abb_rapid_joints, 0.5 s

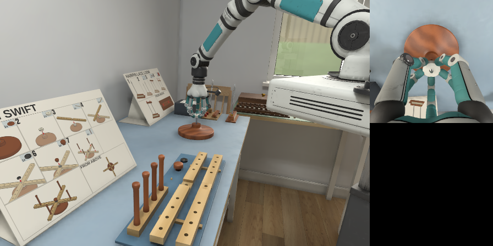R joints 0 59 76 0 45 -67, 700 -1 101, 0 0 -100, 40 92 0, 34, tips 0 -25 146, 24 -7 146, 15 20 146, -15 20 146, -23 -8 146. Torso joints 774. Camera -209 736 428, 77 -56 -31, -58 -81 4
MoveAbsJ [0.1,58.9,75.6,0.1,45.4,-66.5], vmax, fine, tool0;
g_MoveTo 34.0;
Set_thumb [0.0,-24.9,145.9];
Set_index [23.7,-7.3,145.6];
Set_middle [14.8,20.5,146.0];
Set_ring [-14.8,19.9,145.8];
Set_little [-23.2,-7.7,145.9];
Set_torso [774.2];

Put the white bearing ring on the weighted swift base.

MoveAbsJ [0.1,59.6,75.4,0.1,44.8,-66.5], vmax, fine, tool0;
g_MoveTo 19.6;
Set_thumb [0.0,-12.9,140.6];
Set_index [9.5,-2.5,138.5];
Set_middle [3.2,6.3,137.0];
Set_ring [-2.8,6.9,136.8];
Set_little [-8.2,-3.6,138.8];
